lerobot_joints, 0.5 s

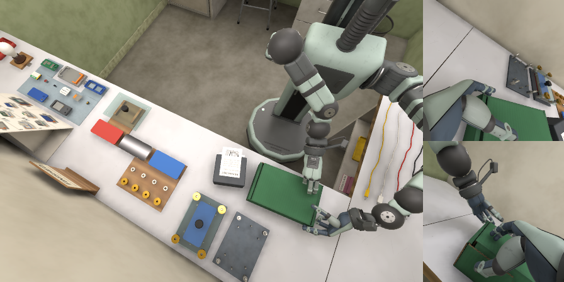R joints 139 1 55 110 43 24 23, 532 67 86, 31 34 -89, 95 -2 32, 55, tips 12 5 104, 20 73 105, 6 73 105, -8 34 56. L joints 109 36 66 74 24 -28 30, 651 83 92, -2 -97 -25, -75 -15 64, 79, tips 13 7 104, 20 -83 106, 5 -86 105, -9 -34 55. Torso joints 561. Base. Camera 740 -191 809, -29 -18 -94, -39 92 -6
{"right_j1.pos": 138.5, "right_j2.pos": 1.4, "right_j3.pos": 54.7, "right_j4.pos": 109.8, "right_j5.pos": 43.0, "right_j6.pos": 23.8, "right_j7.pos": 22.8, "right_grip.pos": 69, "right_thumb_x.pos": 12.5, "right_thumb_y.pos": 5.0, "right_thumb_z.pos": 104.4, "right_index_x.pos": 20.2, "right_index_y.pos": 73.4, "right_index_z.pos": 105.4, "right_middle_x.pos": 5.6, "right_middle_y.pos": 72.5, "right_middle_z.pos": 105.0, "right_ring_x.pos": -8.3, "right_ring_y.pos": 34.2, "right_ring_z.pos": 55.6, "left_j1.pos": 109.3, "left_j2.pos": 36.1, "left_j3.pos": 65.9, "left_j4.pos": 73.9, "left_j5.pos": 23.7, "left_j6.pos": -27.8, "left_j7.pos": 29.8, "left_grip.pos": 98, "left_thumb_x.pos": 12.9, "left_thumb_y.pos": 7.4, "left_thumb_z.pos": 104.1, "left_index_x.pos": 19.8, "left_index_y.pos": -82.9, "left_index_z.pos": 106.3, "left_middle_x.pos": 5.0, "left_middle_y.pos": -85.8, "left_middle_z.pos": 105.3, "left_ring_x.pos": -8.8, "left_ring_y.pos": -33.6, "left_ring_z.pos": 55.2, "t1.pos": 560.9, "forward.pos": 0.0, "left.pos": 0.0, "turn_left.pos": 0.0}

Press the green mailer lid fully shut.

{"right_j1.pos": 136.9, "right_j2.pos": 1.0, "right_j3.pos": 53.7, "right_j4.pos": 110.6, "right_j5.pos": 42.5, "right_j6.pos": 25.6, "right_j7.pos": 23.3, "right_grip.pos": 68, "right_thumb_x.pos": 12.5, "right_thumb_y.pos": 5.0, "right_thumb_z.pos": 104.4, "right_index_x.pos": 20.1, "right_index_y.pos": 73.2, "right_index_z.pos": 105.4, "right_middle_x.pos": 4.7, "right_middle_y.pos": 71.1, "right_middle_z.pos": 105.0, "right_ring_x.pos": -8.3, "right_ring_y.pos": 34.2, "right_ring_z.pos": 55.7, "left_j1.pos": 109.3, "left_j2.pos": 36.0, "left_j3.pos": 65.9, "left_j4.pos": 73.8, "left_j5.pos": 23.7, "left_j6.pos": -27.9, "left_j7.pos": 29.8, "left_grip.pos": 98, "left_thumb_x.pos": 12.9, "left_thumb_y.pos": 7.7, "left_thumb_z.pos": 104.7, "left_index_x.pos": 20.1, "left_index_y.pos": -85.4, "left_index_z.pos": 104.9, "left_middle_x.pos": 5.0, "left_middle_y.pos": -85.3, "left_middle_z.pos": 105.3, "left_ring_x.pos": -8.8, "left_ring_y.pos": -33.6, "left_ring_z.pos": 55.3, "t1.pos": 560.8, "forward.pos": 0.1, "left.pos": -0.1, "turn_left.pos": 0.0}
